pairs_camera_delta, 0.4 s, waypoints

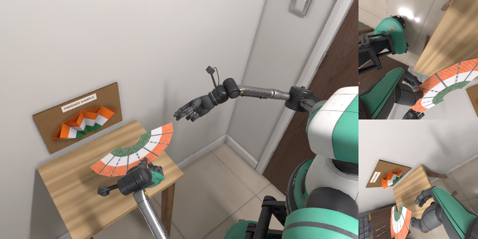R 4 -15 1068, -75 55 -37, -39 9 92, 34, tips 15 22 124, 24 71 125, 6 71 125, -10 40 66, -21 39 60. L -112 145 933, -8 -52 85, -36 -78 -51, 0, tips 15 -40 124, 24 -50 125, 6 -51 125, -10 -42 56, -22 -42 51. Base. Camera 1002, 6 -68 -73

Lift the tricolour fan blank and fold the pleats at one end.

R: position x=+10 y=+5 z=-8 rotation rx=-13.4 ry=+11.3 rz=-4.9 grip=+1 thumb thumb_x=+0 thumb_y=+0 thumb_z=+0 index index_x=+0 index_y=-1 index_z=+0 middle middle_x=+0 middle_y=+0 middle_z=+0 ring ring_x=+0 ring_y=+0 ring_z=+0 little little_x=+0 little_y=+0 little_z=+0 | L: position x=+6 y=+0 z=-10 rotation rx=+1.2 ry=-2.0 rz=+2.5 thumb thumb_x=+5 thumb_y=-34 thumb_z=-18 index index_x=-6 index_y=+17 index_z=-9 middle middle_x=-2 middle_y=+17 middle_z=-10 ring ring_x=+0 ring_y=+0 ring_z=+0 little little_x=+1 little_y=+0 little_z=+1 | base forward=+0 left=+0 turn_left=+0.0
